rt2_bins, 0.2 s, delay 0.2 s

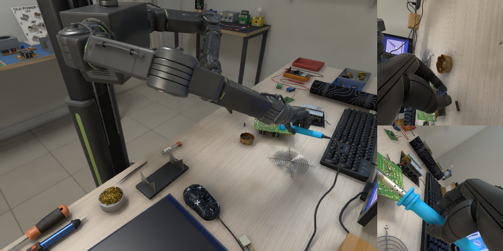R 708 -64 114, 44 15 -89, 51 77 38, 16, tips 13 23 104, 18 51 106, 4 51 106, -10 51 103, -23 47 92. L 480 64 77, 41 22 -89, -46 89 0, 0, tips 13 -29 104, 13 -47 106, 5 -37 56, -8 -35 51, -18 -34 45. Base. Camera 516 -744 553, -21 79 -57, 97 25 -1

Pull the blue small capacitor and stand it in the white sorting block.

0 128 124 128 128 128 131 253 128 128 128 128 128 128 128 128 128 128 128 128 128 128 128 128 128 128 128 128 128 255 128 128 128 128 128 128 128 128 128 128 128 128 128 128 128 129 140 125
